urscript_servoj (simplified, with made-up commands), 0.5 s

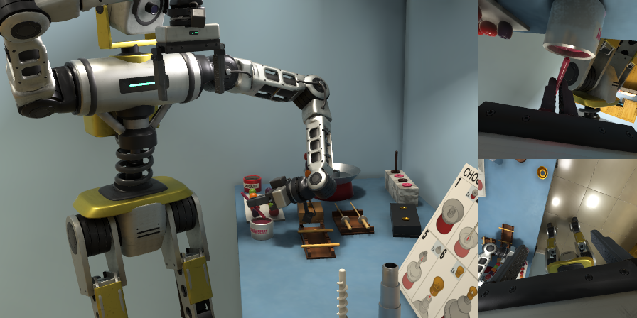R joints 124 15 -88 95 -56 97 -97, 342 0 458, 0 0 -100, 0 -100 0, 110. L joints 6 77 -59 105 117 -91 43, 75 296 97, -80 -50 -33, 53 -85 -1, 7. Torso joints 461. Base. Camera 1277 -470 586, -83 50 -25, 53 85 -5
right: servoj([2.1655, 0.2623, -1.5309, 1.6648, -0.9768, 1.6971, -1.6873])
right: rq_move(0)
left: servoj([0.1112, 1.3439, -1.0214, 1.8338, 2.0388, -1.5922, 0.7578])
left: rq_move(239)
set_torso([0.461])
set_base([0.000, 0.000, 0.0000])

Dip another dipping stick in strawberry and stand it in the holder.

left: servoj([0.1115, 1.3609, -1.0169, 1.8538, 2.0507, -1.5927, 0.7635])
left: rq_move(238)
set_base([0.000, 0.000, -0.0001])
